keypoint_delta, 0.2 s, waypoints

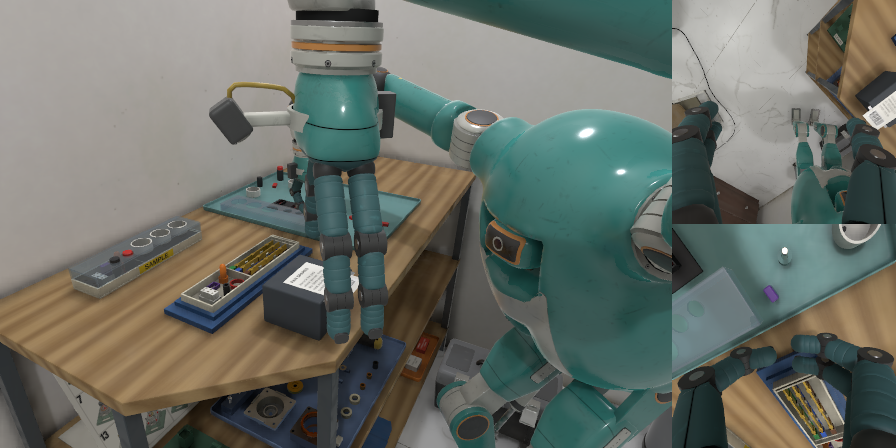R -52 396 888, 3 100 2, 60 0 -80, 13, tips 0 -16 130, 12 14 130, -12 15 131. L 1 173 300, 0 100 0, -23 0 97, 126, tips 0 75 145, 12 -74 147, -12 -74 147. Base. Camera 462, 1 42 91, 100 -3 0

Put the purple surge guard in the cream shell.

R523503527485499493504499498t500501500i500500500m500500500 L500500500 B500500500
